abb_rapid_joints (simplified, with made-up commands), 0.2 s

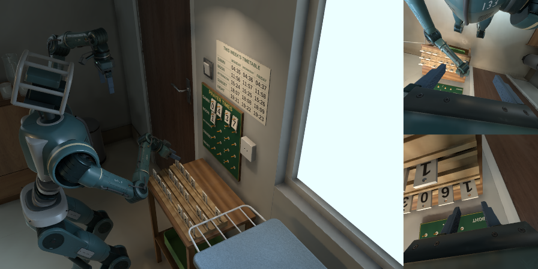R joints 41 1 -57 85 -4 -82 59, 568 21 798, 71 -3 -70, 4 100 0, 48. L joints 158 18 -104 86 -27 104 -112, 285 47 1265, 0 0 -100, 0 100 0, 110. Torso joints 331. Camera -58 -1370 1930, 41 73 -55, 86 -50 -2
T_ROB_R: MoveAbsJ [40.9,1.5,-56.8,84.6,-3.9,-82.1,59.0], v10, fine, tool0;
T_ROB_R: g_MoveTo 47.9;
T_ROB_L: MoveAbsJ [157.7,18.4,-104.1,86.3,-27.0,104.2,-112.1], v10, fine, tool0;
T_ROB_L: g_MoveTo 110.0;
Set_torso [331.1];

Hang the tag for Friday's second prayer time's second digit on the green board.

T_ROB_R: MoveAbsJ [40.1,1.3,-57.2,84.2,-4.5,-81.5,59.6], v50, fine, tool0;
